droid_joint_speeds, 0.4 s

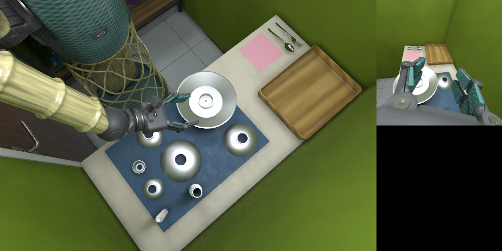R joints 151 7 15 131 104 -42 26, 614 51 431, 30 83 -47, 92 -38 -8, 72. Torso joints 752. Camera 780 -78 1116, -18 15 -97, 63 78 0

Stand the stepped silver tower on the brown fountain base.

[-0.20, -0.21, -0.26, -0.01, 0.77, -0.02, -0.39, 0.36, 0.000]
